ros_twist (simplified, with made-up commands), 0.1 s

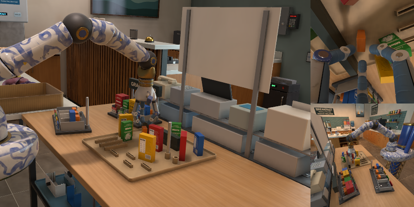R 645 -15 84, -1 0 -100, -60 80 1, 30, tips 0 -23 146, 20 12 147, -20 12 147. Base. Camera -60 -1055 491, 57 78 -25, 81 -58 5

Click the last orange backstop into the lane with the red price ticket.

twist: {linear: {x: 0.010, y: -0.024, z: -0.083}, angular: {x: -0.01, y: 0.01, z: -0.09}}
gripper: {position: 0.030}
thumb: {thumb_x: 0.000, thumb_y: 0.000, thumb_z: 0.000}
index: {index_x: 0.000, index_y: 0.000, index_z: 0.000}
middle: {middle_x: 0.000, middle_y: 0.000, middle_z: 0.000}
cmd_vel: {linear: {x: 0.000, y: 0.000}, angular: {z: 0.00}}
